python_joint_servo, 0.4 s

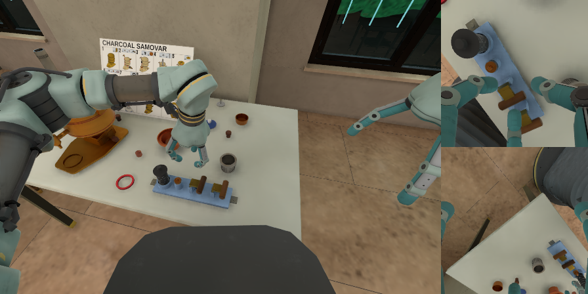R joints 127 67 -93 129 -107 132 103, 312 -312 312, 0 0 -100, -7 100 0, 142, tips 0 -82 147, 71 41 147, -71 41 147. L joints 91 21 -90 106 -135 121 27, 467 77 136, 6 14 -99, 96 -28 2, 44, tips 0 30 147, 26 -15 146, -26 -15 146. Torso joints 257. Base. Camera 104 -3 572, 67 -1 -74, -2 -100 0
right.servo_j([2.222, 1.172, -1.616, 2.254, -1.866, 2.310, 1.799])
right.gripper.move(0.142)
right.move_thumb(0.000, -0.082, 0.147)
right.move_index(0.071, 0.041, 0.147)
right.move_middle(-0.071, 0.041, 0.147)
left.servo_j([1.595, 0.365, -1.572, 1.841, -2.349, 2.108, 0.469])
left.gripper.move(0.044)
left.move_thumb(0.000, 0.030, 0.147)
left.move_index(0.026, -0.015, 0.146)
left.move_middle(-0.026, -0.015, 0.146)
torso.move(0.257)
base.move(0.000, 0.000, 0.000)

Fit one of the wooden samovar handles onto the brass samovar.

right.servo_j([2.220, 1.172, -1.616, 2.256, -1.866, 2.308, 1.801])
left.servo_j([1.484, 0.274, -1.462, 1.885, -2.409, 2.166, 0.892])
left.move_index(0.026, -0.015, 0.147)
left.move_middle(-0.026, -0.015, 0.147)
